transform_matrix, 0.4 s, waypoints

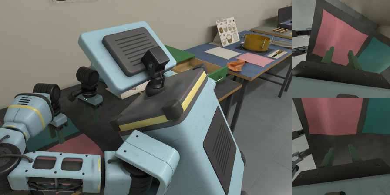R 459 -26 145, 0 1 -100, 99 -14 0, 45. L 487 158 147, 0 0 -100, 99 -14 0, 45. Base. Camera -118 616 749, 37 -78 -51, -90 -44 3
right matrix: 0.145 0.989 0.003 0.459 0.989 -0.145 0.009 -0.026 0.010 0.002 -1.000 0.145; gripper: 0.045
left matrix: 0.142 0.990 -0.003 0.487 0.990 -0.142 -0.003 0.158 -0.003 -0.003 -1.000 0.147; gripper: 0.045
base: 0.000 0.000 0.000

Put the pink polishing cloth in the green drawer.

right matrix: 0.350 0.937 -0.004 0.436 0.937 -0.350 0.016 0.028 0.014 -0.009 -1.000 0.051
left matrix: 0.346 0.938 0.001 0.504 0.938 -0.346 0.001 0.205 0.001 0.001 -1.000 0.050
